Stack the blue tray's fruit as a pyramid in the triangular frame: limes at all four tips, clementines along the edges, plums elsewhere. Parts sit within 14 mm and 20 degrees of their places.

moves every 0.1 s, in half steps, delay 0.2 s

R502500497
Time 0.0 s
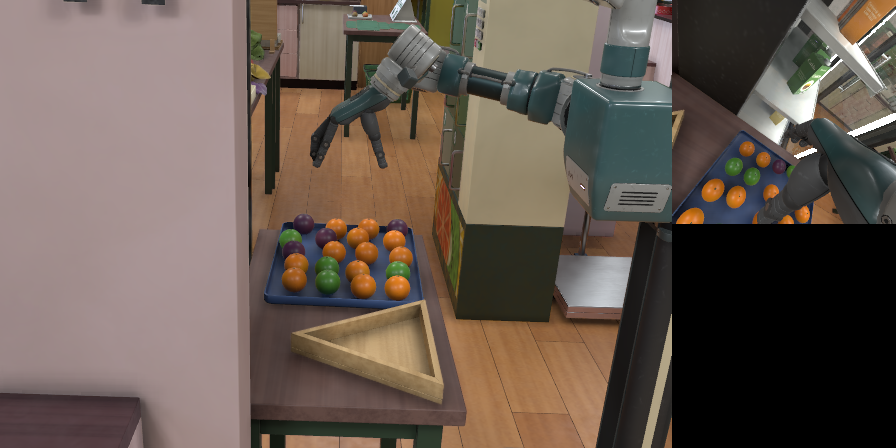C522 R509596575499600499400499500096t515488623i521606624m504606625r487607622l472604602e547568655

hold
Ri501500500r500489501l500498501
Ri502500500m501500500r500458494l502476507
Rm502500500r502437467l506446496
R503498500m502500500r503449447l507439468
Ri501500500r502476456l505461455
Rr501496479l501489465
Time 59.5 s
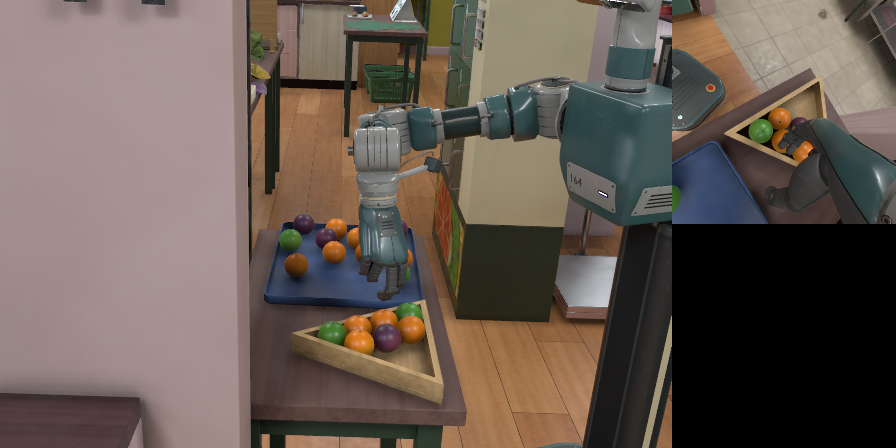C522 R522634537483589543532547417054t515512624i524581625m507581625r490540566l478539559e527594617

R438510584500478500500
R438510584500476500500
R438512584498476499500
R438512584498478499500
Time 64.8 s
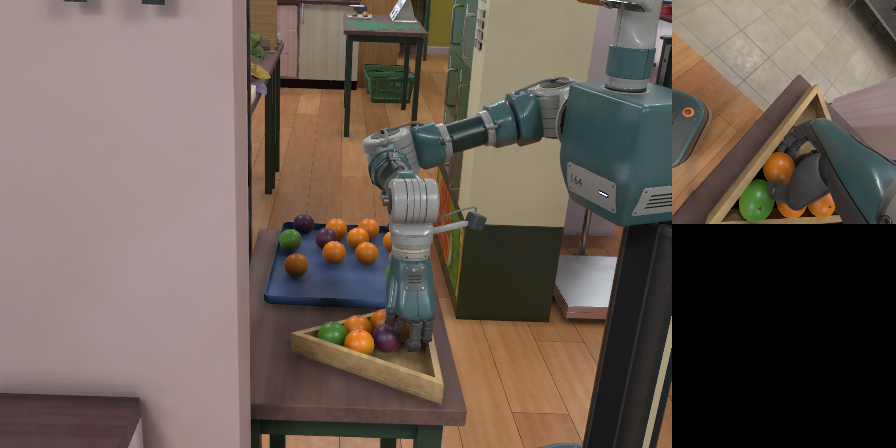C522 R536650521496588547508547412038t515520624i524572625m506574625r490540563l479539557e530602601

R503476500
R503470500r500501497l500500498
R501468498
R502480497
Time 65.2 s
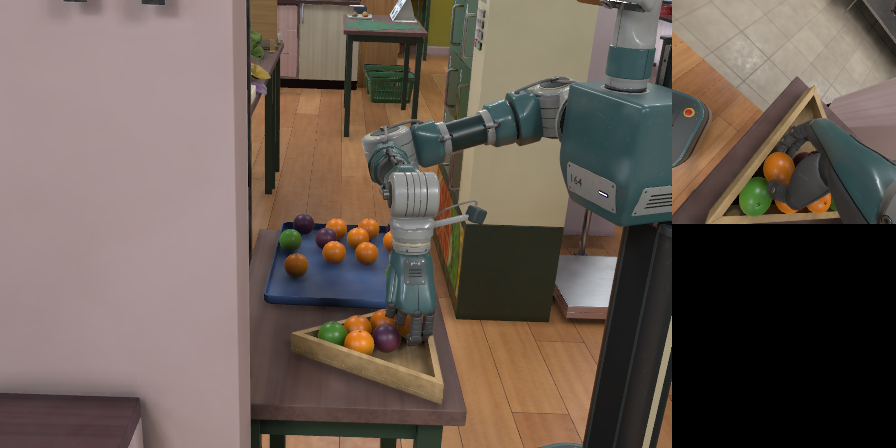C522 R536646521496588547508547412038t515520624i524572625m507574625r490540560l479539554e530600601

Ri499492498r499501498l500501499
hold
hold
R503498500t502516497r500501499l500501499
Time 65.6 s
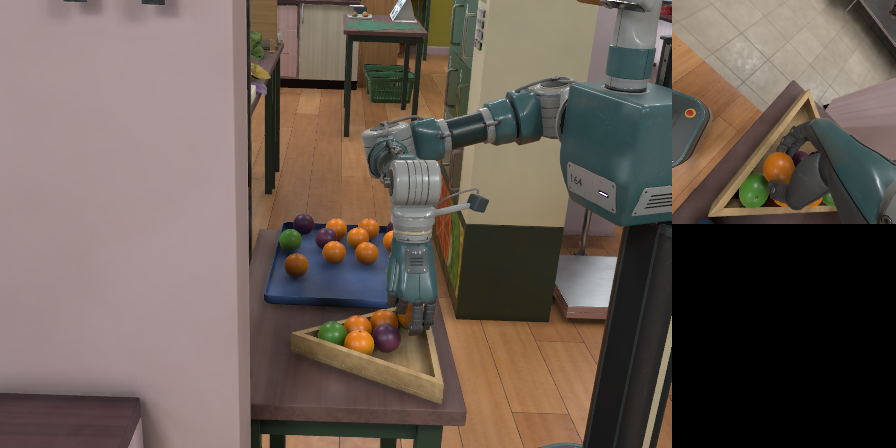C522 R536642521496588547508547412038t515520624i524572625m507574625r490541558l479540552e529598600

R502496501
R500480503
R497462510497502500500
R486452532
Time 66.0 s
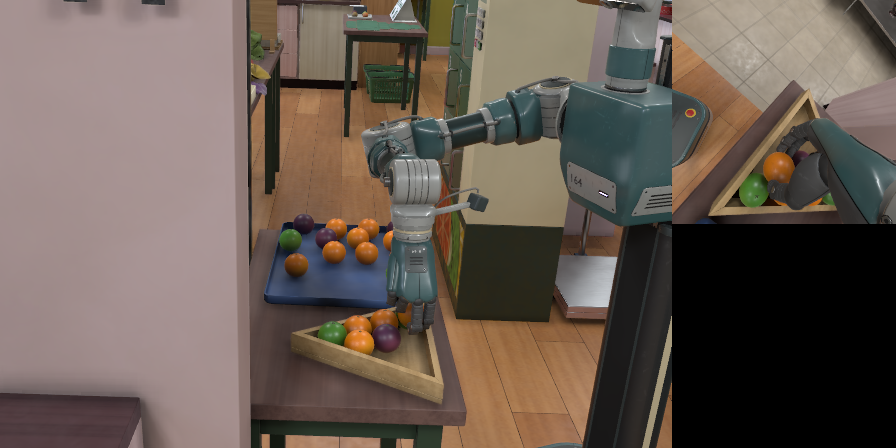C522 R536642521496588547508547412038t516520624i524572625m507573625r490542556l478541551e529598600

R475452559497502500500
R468466574494504501500
R465484581496504499500
R464494583496502499500
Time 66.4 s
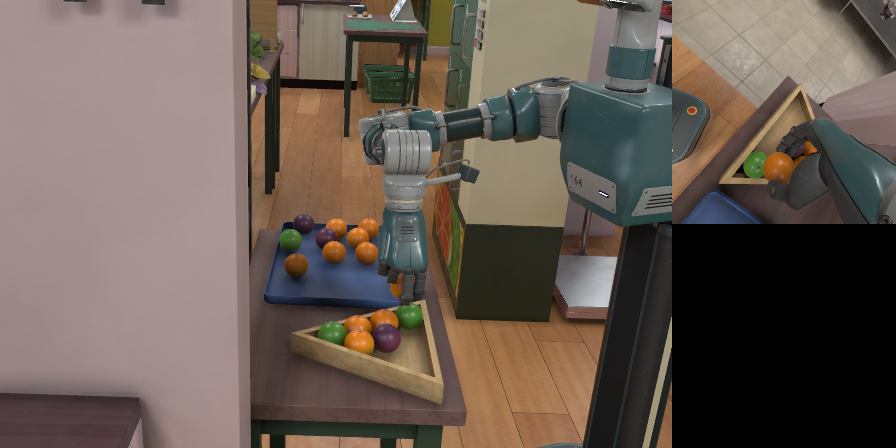C522 R532633528497589545506545411038t516520624i524572625m507573625r490542556l478541551e528594608

R463496580496502499500e510496589
R463498580497504500500
R462500582497504500500
R464502583496502499500
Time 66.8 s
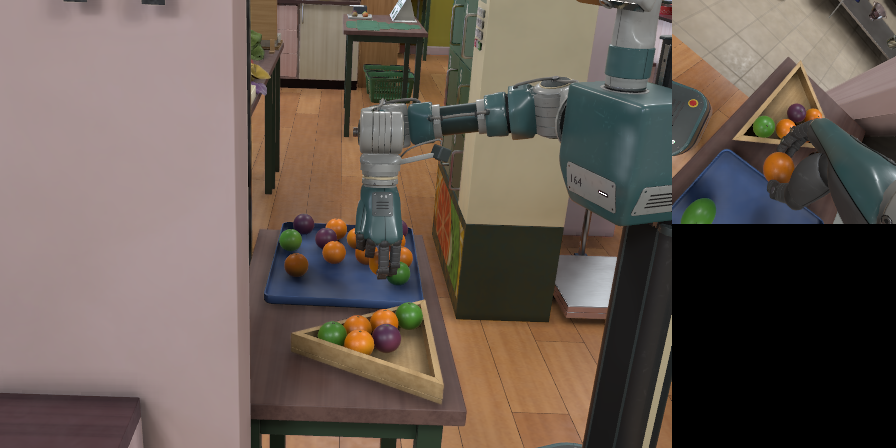C522 R523631548498591541504541409038t516520624i524572625m507573625r490542556l478541551e529594627

R464504583496502499500
R466516580497502500500
R469532572497504500500
R477554553497504500500
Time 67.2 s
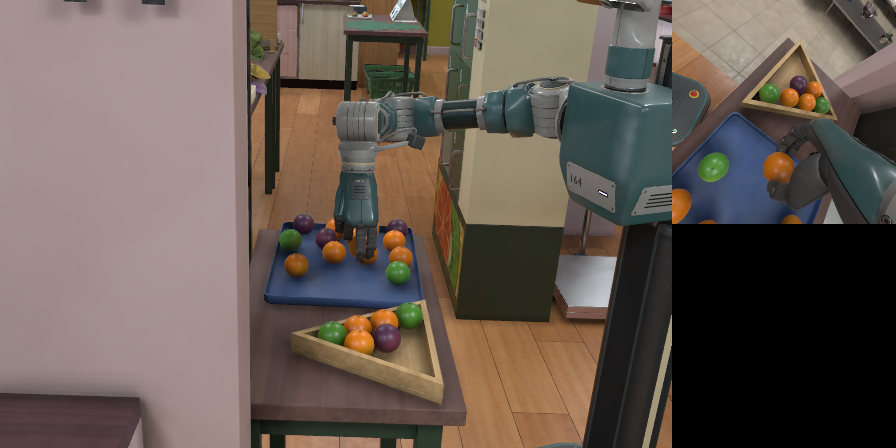C522 R515632567499593538502538407038t516520624i524572625m507573625r490542556l478541551e534594645

R486570535497502500500
R495566516497502500500
R499550504e510512510
R503528500
